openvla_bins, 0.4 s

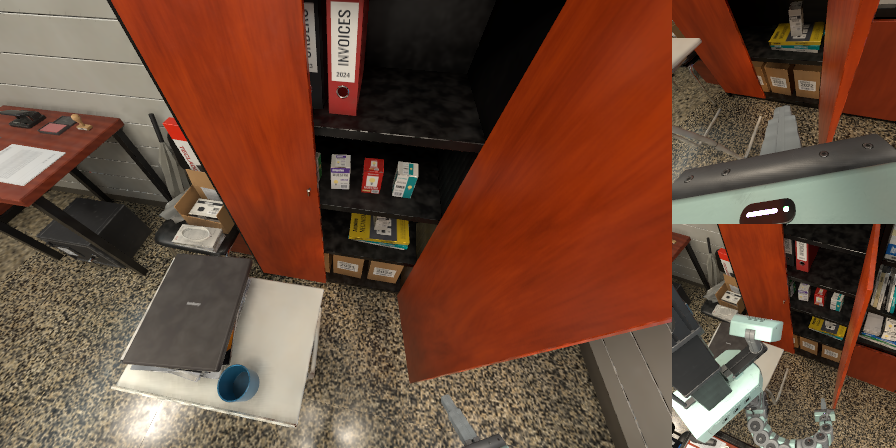R 276 443 614, -20 -34 92, 96 -23 12, 0. Base. Camera 1056, 0 -58 -81

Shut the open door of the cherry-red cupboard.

187 124 144 119 121 114 1 128 128 128
